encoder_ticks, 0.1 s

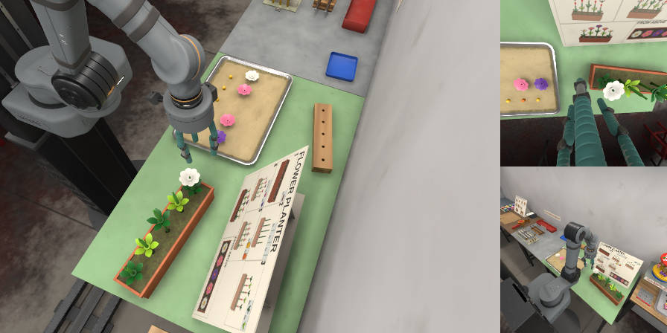R joints 9 -15 5 135 -12 46 -49, 454 -2 186, 1 0 -100, 67 -74 0, 60. Torso joints 778. Base. Camera 715 -353 871, -15 45 -88, 93 37 3
2153,1877,2110,3580,1910,2571,1496,60,778,0,0,2048

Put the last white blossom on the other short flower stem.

2071,1873,2137,3588,1927,2534,1616,60,778,0,0,2048
